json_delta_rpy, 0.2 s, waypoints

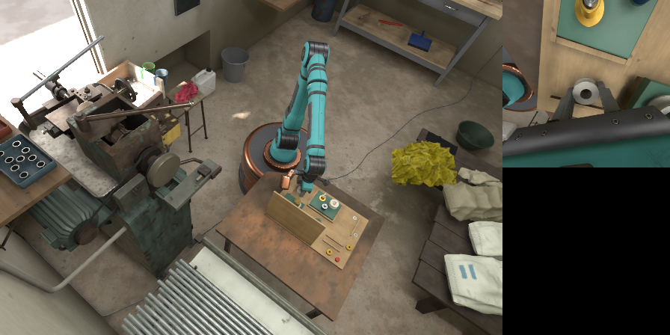R 460 281 825, 0 0 -100, 87 49 0, 42. Base. Camera 1303 383 2077, -52 -25 -82, -58 80 13

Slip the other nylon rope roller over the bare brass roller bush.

{"arm": {"position": {"x": 0.5, "y": 0.8, "z": 12.7}, "grip": 0.29}}
